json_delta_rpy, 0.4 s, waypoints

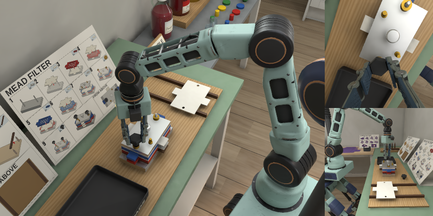R 454 148 933, 0 0 -100, -64 -77 0, 35. Base. Camera -52 665 1824, 42 -54 -73, -79 -62 1

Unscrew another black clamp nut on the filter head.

{"arm": {"position": {"x": 0.6, "y": -0.8, "z": 0.8}, "rotation": {"roll": 0.0, "pitch": 0.0, "yaw": 54.1}, "grip": 0.00}}
